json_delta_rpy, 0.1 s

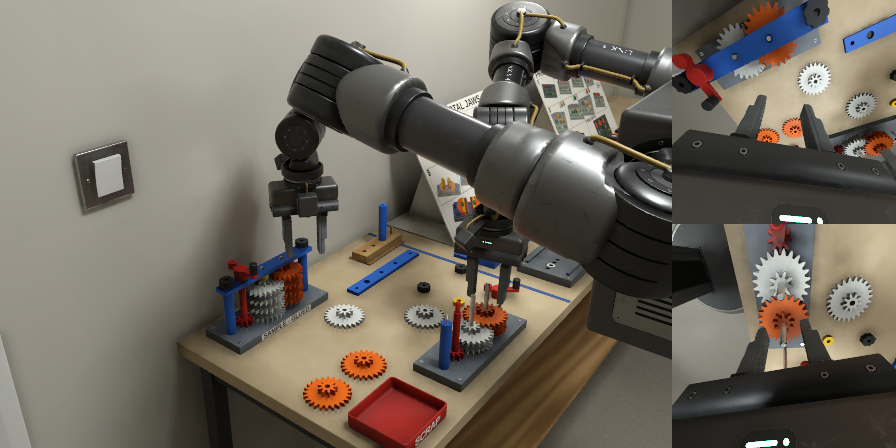R 367 -46 895, 0 0 -100, 98 18 0, 41. L 637 116 961, 0 0 -100, -61 -80 0, 45. Base. Camera -69 867 1487, 58 -69 -42, -77 -64 -2

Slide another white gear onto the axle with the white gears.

{"right": {"position": {"x": 2.6, "y": -1.2, "z": 12.2}, "rotation": {"roll": 0.0, "pitch": 0.0, "yaw": -1.6}}, "left": {"position": {"x": -8.4, "y": -12.7, "z": -15.3}}}
